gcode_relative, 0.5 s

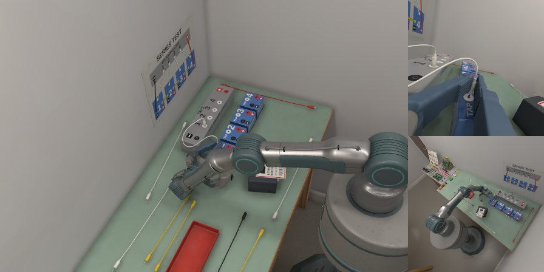R 654 -33 95, -4 -100 1, -100 4 0, 7. Camera -12 893 1447, 41 -52 -75, -83 -56 -7

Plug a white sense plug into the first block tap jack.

G91 G1 X-0.1 Y-0.2 Z-4.2 A0.0 B0.0 C0.0 S5.2
